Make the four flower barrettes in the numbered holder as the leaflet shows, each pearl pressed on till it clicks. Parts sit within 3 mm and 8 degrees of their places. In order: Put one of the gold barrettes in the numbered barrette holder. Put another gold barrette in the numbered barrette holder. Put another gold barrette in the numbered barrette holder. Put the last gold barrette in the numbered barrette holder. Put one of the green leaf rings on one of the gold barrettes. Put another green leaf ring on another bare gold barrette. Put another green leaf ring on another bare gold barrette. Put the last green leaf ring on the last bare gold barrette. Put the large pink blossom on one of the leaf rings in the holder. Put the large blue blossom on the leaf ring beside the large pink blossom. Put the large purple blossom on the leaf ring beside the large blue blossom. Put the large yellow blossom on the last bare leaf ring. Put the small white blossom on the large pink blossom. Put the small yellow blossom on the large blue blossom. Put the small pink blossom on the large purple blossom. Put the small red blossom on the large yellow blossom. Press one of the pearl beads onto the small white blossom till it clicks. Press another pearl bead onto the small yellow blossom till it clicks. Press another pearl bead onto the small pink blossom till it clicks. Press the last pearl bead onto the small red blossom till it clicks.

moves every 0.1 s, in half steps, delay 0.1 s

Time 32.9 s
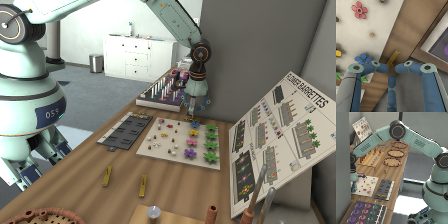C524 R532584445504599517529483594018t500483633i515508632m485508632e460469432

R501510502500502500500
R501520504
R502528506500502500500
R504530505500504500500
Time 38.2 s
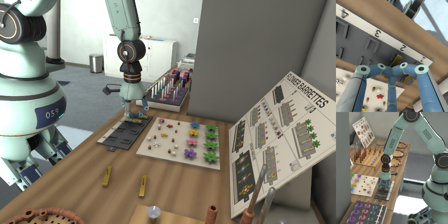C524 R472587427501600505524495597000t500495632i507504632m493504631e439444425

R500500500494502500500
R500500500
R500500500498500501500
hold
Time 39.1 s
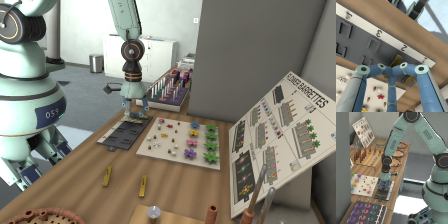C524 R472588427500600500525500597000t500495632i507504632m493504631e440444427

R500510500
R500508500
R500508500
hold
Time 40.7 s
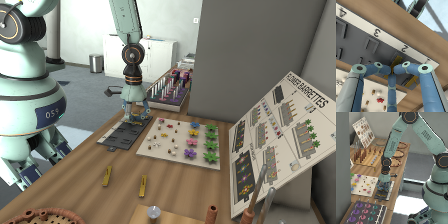C524 R472590427500600500525500597012t500487632i512507632m488507631e442446427

hold
hold
R500488500t500501500
R499472498
R502454485500506500500
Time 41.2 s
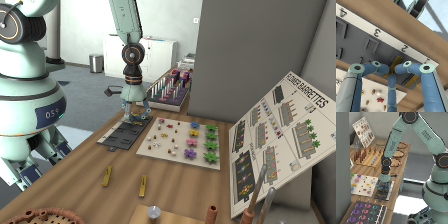C524 R472589427500600500526500597015t500485633i513508632m487508632e441445427

R508444464500516500500t500498500i501501500m498501500
R517456429500534500500
R522476398500548500500
R526488382501556502500
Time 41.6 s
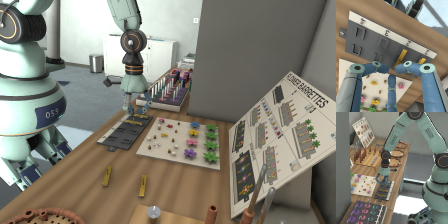C524 R474579419501600500538500592017t500484633i514508632m486508632e434439424

R528490380500556500500
R528494381500556500500
R526498382500556500500
R526502380498556501500
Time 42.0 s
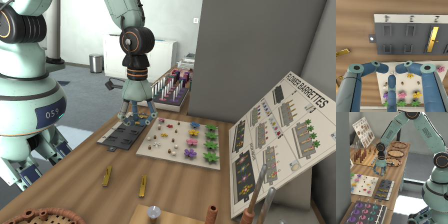C524 R480577393500600501573499569018t500483633i514508632m485509632e435443412

R526504382498556501500
R526508382498558499500
R525512386498556499500
R523516400500550500500
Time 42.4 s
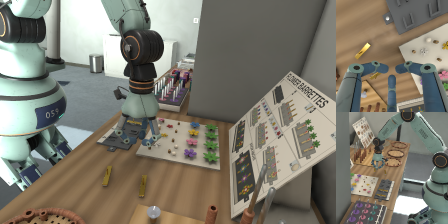C524 R486578367500600501595500532018t500483633i514508632m485509632e437451400

R518520418500542500500
R512522447498526499500
R507520473
R503514489
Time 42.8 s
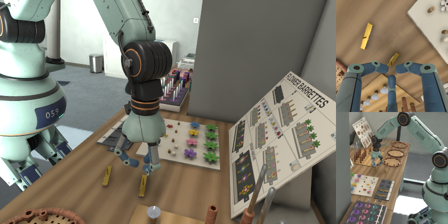C524 R490582349500600501600500502018t500483633i514508632m485509632e440461390

R501508498
hold
hold
hold
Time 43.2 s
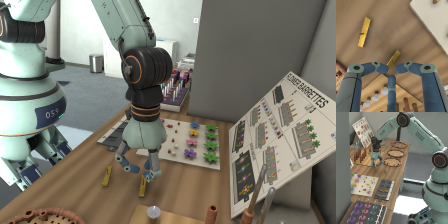C524 R490584348500600500600500501018t500483633i514508632m485509632e441462389

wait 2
R500508500500502500500
R500518500500504500500
R501528502500504500500
R501532502
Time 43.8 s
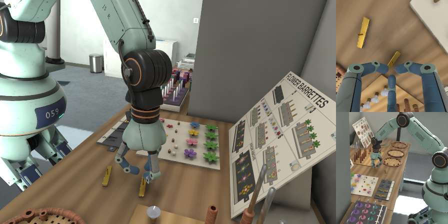C524 R490586348500600500600500500018t500483633i514508632m485509632e441463389

R500528500500502500500
R500522500
R500512500
hold
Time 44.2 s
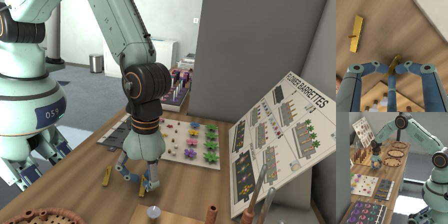C524 R490592348500600500600500498018t500483633i514508632m485509632e443467387

hold
Rt500505500i496498500m504498500
hold
Rt500505500i496498500m504498500
Rt500505500i496497500m504498500
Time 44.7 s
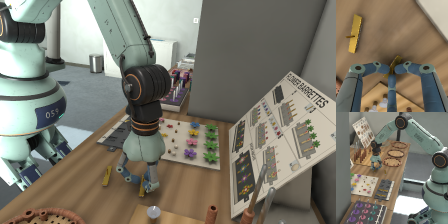C524 R490592348500600500600500498012t500487633i512507632m487507632e443467387

Rt500504500i496497500m504498500
Rt500505500i496497500m504498500
Rt500505500i496498500m504497500
Ri496498500m504497500
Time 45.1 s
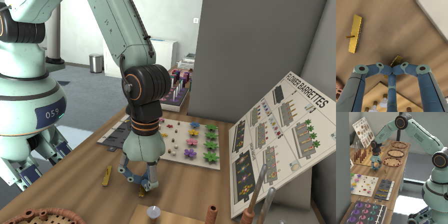C524 R490592348500600500600500498002t500492633i508504632m491505633e443467387

Rt500502498i496498497m503498497
Rt500507493i490494490m510495491
Rt500512489i484491484m515492485
Rt500512490i484491485m516491485
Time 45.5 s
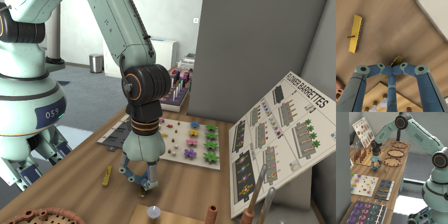C524 R490592348500600500600500498000t500494633i507503632m493504632e443467387

Rm515491486
hold
Ri484492486
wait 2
R500488500
R500472500
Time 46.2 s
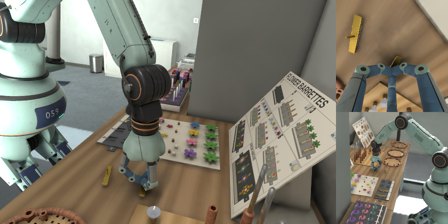C524 R490592348500600500600500498000t500494632i506503632m493504631e443467387

R499454502
R496444509500496500500
R489450532500480500500
R479466558500462500500
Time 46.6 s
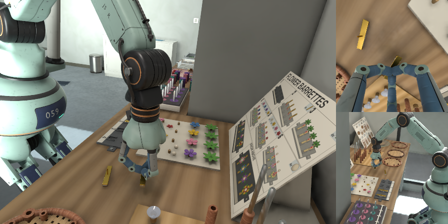C524 R490583349500600500600500499000t500494632i506503632m493504631e441461390

R471478587501446502500
R464488606501436502500
R462494613501432502500
R462496613501430502500
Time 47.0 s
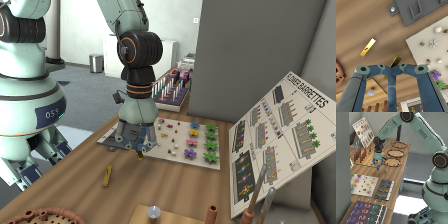C524 R484578366500600500593500536000t500494632i506503632m493504631e437450400

R460500614500430500500
R460504614500430500500m516492487
R461506609501428502500
R465512602502432501500
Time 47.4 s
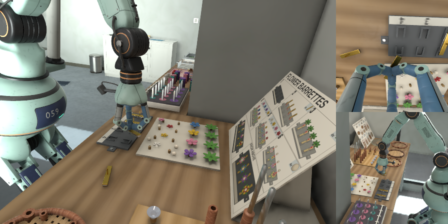C524 R475578391501600499562500579000t500494632i506503632m493504631e433441412

R473526581502448501500
R479536558501466502500
R487536535501482502500
R494528516
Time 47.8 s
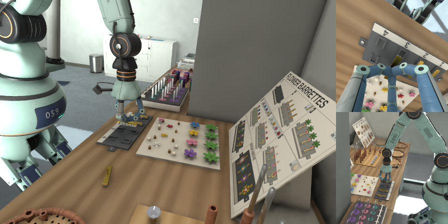C524 R469583409500600499526501597000t500494632i506503632m493504631e434441419

R497518505502500499500
R500508500
hold
hold
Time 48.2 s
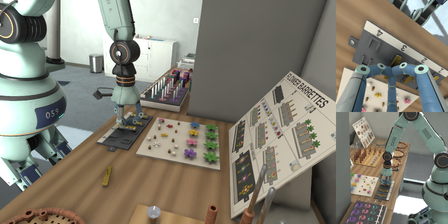C524 R468587411500600500523500597000t500494632i506503632m493504631e437443419

hold
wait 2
R501506502500508500500
R503512503500516500500
R502514501500512500500
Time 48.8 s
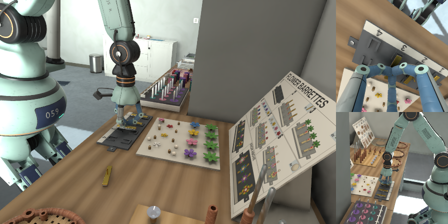C524 R468588411500600500526500597000t500494632i506503632m493504631e438444419

R500510500
R500508500
R500508500
Ri483493486
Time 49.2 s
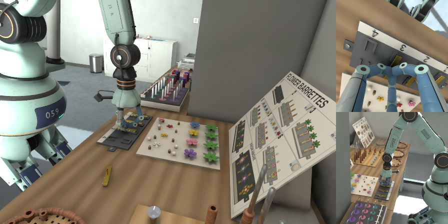C524 R468590411500600500531500595000t500494632i506503632m493504631e440445418

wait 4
Rt500506496i491496494m509496494
Rt500500499i499500500m501500500
Rt500498500i502501500m498501500
Rt500496500i504502500m496502500
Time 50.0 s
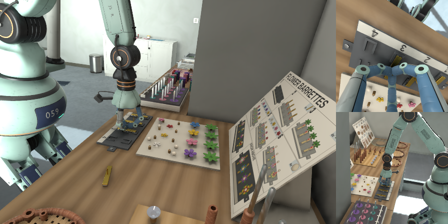C524 R468591411500600500531500595000t500494632i506503632m493504632e440446418

Rt500492500i506504500m494504500
Rt500492500i506504500m494504500
Ri503503501m497502501
Rt500498501i501501501m499500501
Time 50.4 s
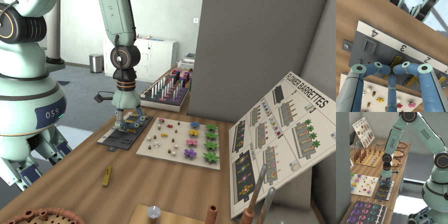C524 R468591411500600500531500595011t500487632i512506632m488507632e440446418

hold
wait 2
R500490500
R500476500
R498458494500502500500
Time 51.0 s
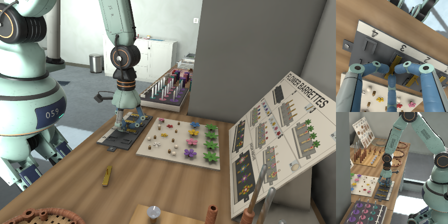C524 R468590411500600500531500595015t500485633i513507633m487508633e439445418

R498446480500510500500t500498500i502501500m499501500
R497456447500532500500
R498476413500554500500
R496490393500564500500
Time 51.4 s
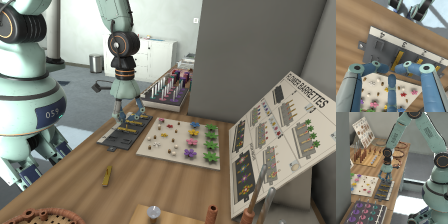C524 R468580406500600500541500591017t500483633i514508633m486508633e432439417

R496496387500568500500
R494498387500568500500
R495500389500566500500
R496504393498566501500
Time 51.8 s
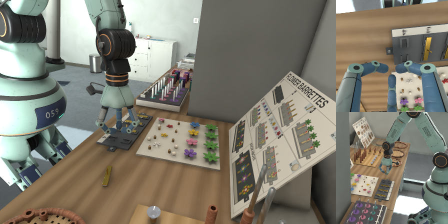C524 R467579382501600501580499560018t500483633i515508633m486509633e430441407

R496506401498564501500
R496510420498554501500
R497514440498538501500
R499518461498520501500
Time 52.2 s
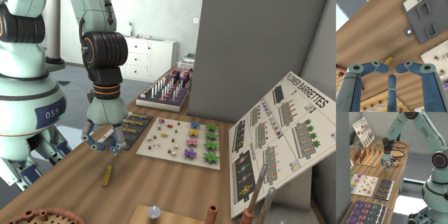C524 R466580361500600501598500518018t500483633i515508633m486509633e430446396

R500518477500506500500
R499512490
R499506498
hold
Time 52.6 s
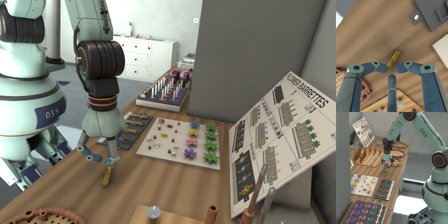C524 R466584355500600501600500509018t500483633i515508633m486509633e431450392

R501502502
hold
R500500500
hold
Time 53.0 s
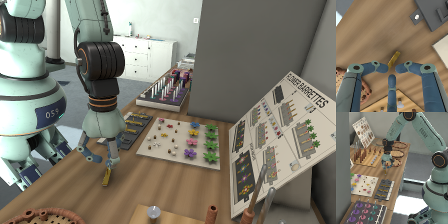C524 R466584355500600500600500509018t500483633i515508633m486509633e432450392

hold
R502508499500502500500
R501518498
R501528498
R500530500
R500528500
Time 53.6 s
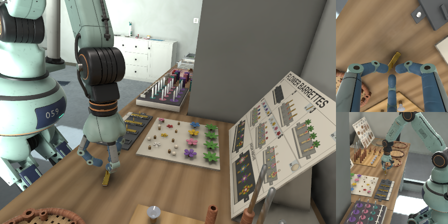C524 R466588355500600501600500508018t500483633i515508633m486509633e433452390

R500522500
hold
hold
R500500500t500506500i496497500m504497500
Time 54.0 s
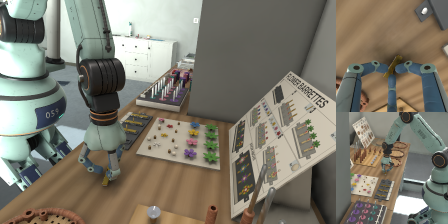C524 R466592355500600501600500508018t500483633i515508633m486509633e435455389

hold
Rt500506500i496497500m504497500
Rt500505500i495498500m505497500
Rt500505500i495498500m505498500
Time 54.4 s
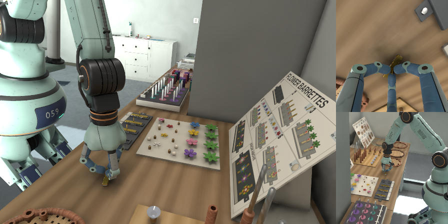C524 R466592355500600500600500508009t500488633i511506633m489506633e435455389

Rt500505500i495498500m505498500
Rt500505500i495497500m505497500
Rt500503498i496498497m504498497
Rt500507493i490494490m510494490
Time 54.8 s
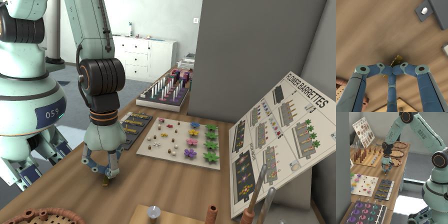C524 R466592355500600500600500508000t500493634i507504634m493504634e435455389

Rt500512489i485491484m516491484
Rt500513489i484491485m517490483
R500498500t500512491i486492488m516490486
R500488500t500511492m515491487
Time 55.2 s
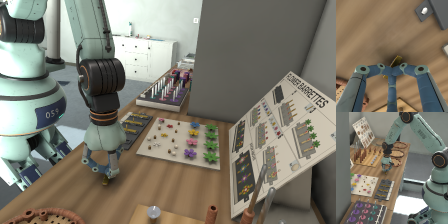C524 R466592355500600500600500508000t500494632i506504632m494504632e435455389

R500474500
R499456504m516490486
R499444513500498500500
R500456527500480500500t500512491i485491487m516490485
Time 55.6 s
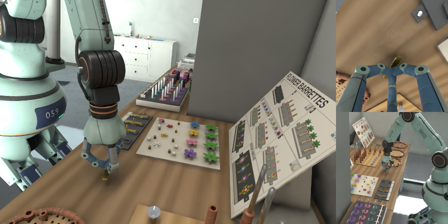C524 R466586355500600500600500508000t500494632i506504632m494504632e433452391

R498472542500458500500
R496488566500438500500m517490484
R495496585499422502500t500512490i484491486
R497500590499416502500
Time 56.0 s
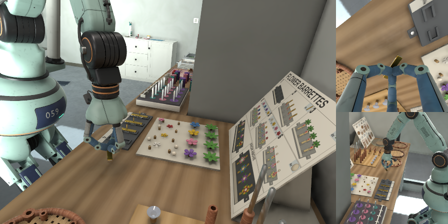C524 R466580365501600500593499536000t500494632i506504632m494504632e430445398

R497500590500414500500
R496502587502416499500
R496506578501422502500
R497518563501442502500
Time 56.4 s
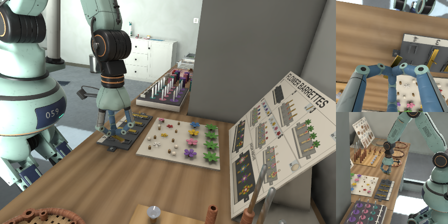C524 R465580384500600500553500585000t500494632i506504632m494504632e430440407

R497530549502464499500
R498532530502482499500
R498528515
R500518506
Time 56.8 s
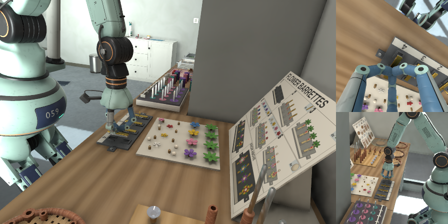C524 R464585395500600500524500597000t500494632i506504632m494504632e434442411

R501508502
hold
Ri485491487
hold
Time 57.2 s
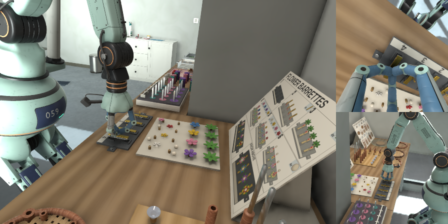C524 R464587396500600500524500597000t500494632i506504632m494504632e435444410

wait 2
R501504502
R501508502
R502510501
R502510499
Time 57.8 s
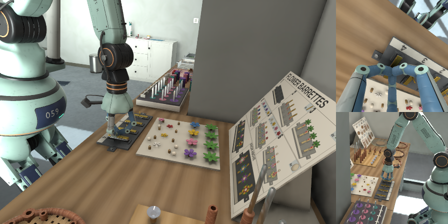C524 R464589396500600500524500597000t500494632i506504632m494504632e436444410

R500508500
R498508501
hold
hold
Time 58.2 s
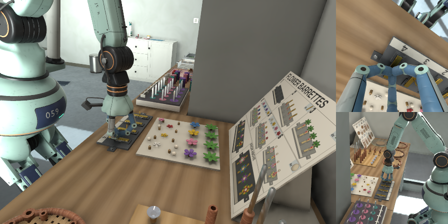C524 R464590396500600500524500597000t500494632i506504632m494504632e437446410

Ri485491488m518490483
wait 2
Rt500507495i492495494m510494492
Rt500500499i499500500m501500500
Rt500498500i502501500m498501500
Rt500496500i504502500m496502500
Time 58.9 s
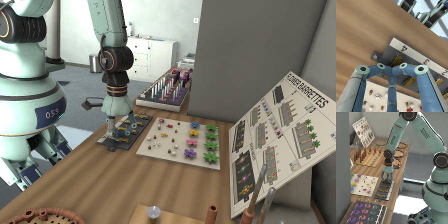C524 R464590396500600500524500597000t500493632i506504632m493505633e437446410

Rt500492500i507504500m494504500
Rt500492500m494503500
Rt500495500m497502500
Rt500499500i501501501m499500500
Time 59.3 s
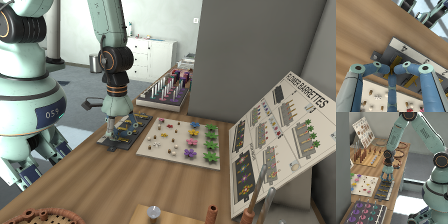C524 R464590396500600500524500597014t500485632i512507632m487508633e437446410

hold
hold
R500486500
R504470501500502500500
R519454507500506500500
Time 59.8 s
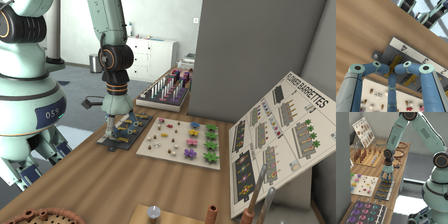C524 R464588396500600500524500597014t500485632i513508633m487508633e437445410

R542444515500512500500t500494500i505503500m495503500
R577454528500522500500t500483501i515508500m485509500
R607474538500530500500
R620488542500534500500m489506500
